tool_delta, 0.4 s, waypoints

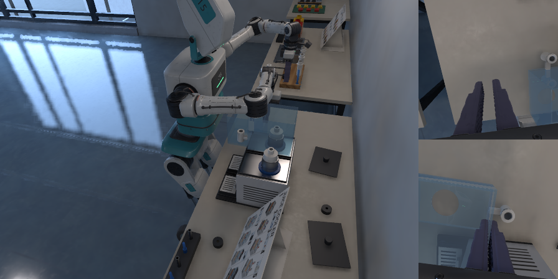R 231 899 1233, 1 100 -1, 94 -2 -35, 3. L 361 768 1412, 0 100 0, -33 0 -95, 16. Base. Camera 1809, -4 63 77, 100 6 0

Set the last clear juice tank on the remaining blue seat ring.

R484578375495511520497 L500500500
